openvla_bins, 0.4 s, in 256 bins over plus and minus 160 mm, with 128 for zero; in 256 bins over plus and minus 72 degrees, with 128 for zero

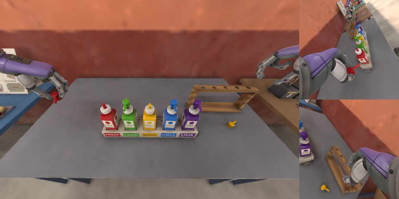R 440 -78 365, 0 71 71, -50 -61 61, 33, tips 15 23 124, 23 71 125, 7 71 125, -10 40 66. L -327 -17 346, 0 71 71, -89 32 -32, 18, tips 15 -30 124, 24 -62 126, 6 -63 125, -10 -43 56. Base. Head 0 45. Camera 491, 0 -71 -71

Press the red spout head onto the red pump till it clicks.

128 128 128 128 128 128 89 128 128 128 128 128 128 128 128 128 128 128 128 205 120 135 128 146 146 8 128 133 130 129 124 130 128 126 129 128 128 128 128 128 128 128 128
